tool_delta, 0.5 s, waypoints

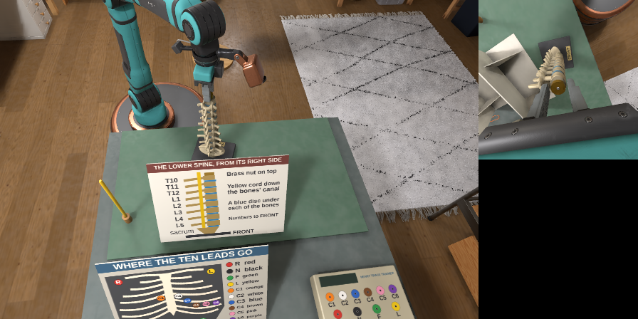R -68 628 633, 0 100 0, 16 0 99, 33. Base. Camera 989, 3 84 53, 100 -4 0

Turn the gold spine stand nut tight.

R499500500500500362500 B500500500
